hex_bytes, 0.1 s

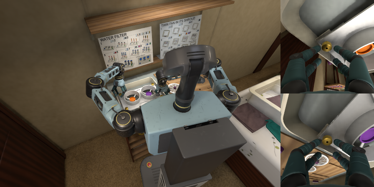R 131 750 718, 12 96 24, -89 -1 46, 30, tips 19 -23 131, 19 23 131, -19 22 131, -19 -23 131. L -210 749 726, -9 94 -32, 96 0 -27, 30, tips 19 23 131, 19 -23 131, -19 -23 131, -19 23 131. Base. Camera 828, -4 72 70, 100 6 0

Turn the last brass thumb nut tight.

8058078157EF7D67A4BB68008008008008008008008008008008008008027FA80F8037F47DBBBF800800800800800800800800800800800800800800800
